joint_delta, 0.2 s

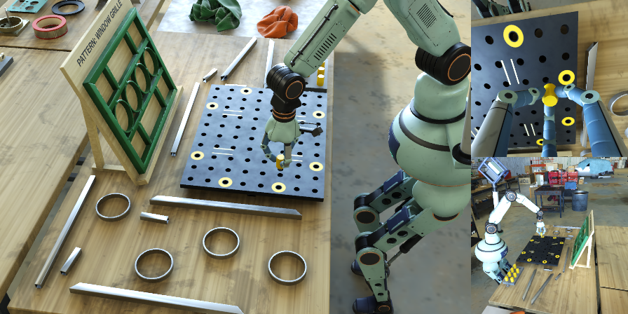R joints -33 27 102 -7 45 -15, 403 268 110, -1 -1 -100, 61 79 -1, 18, tips 0 -15 144, 15 9 144, -16 9 145. Torso joints 271. Base. Camera 378 1374 1098, 10 -74 -67, -99 -13 -1

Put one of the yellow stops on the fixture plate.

R474535455501508524503t500526483i466480470m535481471 B500500500
